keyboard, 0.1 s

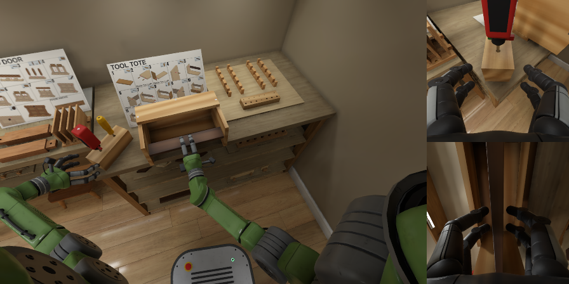R -114 691 466, -30 -1 95, 0 100 1, 30, tips 18 -23 147, 18 23 147, -18 23 147, -18 -23 147. L -509 699 355, 35 56 75, 91 0 -41, 89, tips 19 53 147, 18 -53 146, -18 -53 147, -18 53 147. Base. Camera 1557, 0 83 56, 100 0 0

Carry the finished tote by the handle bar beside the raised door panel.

-
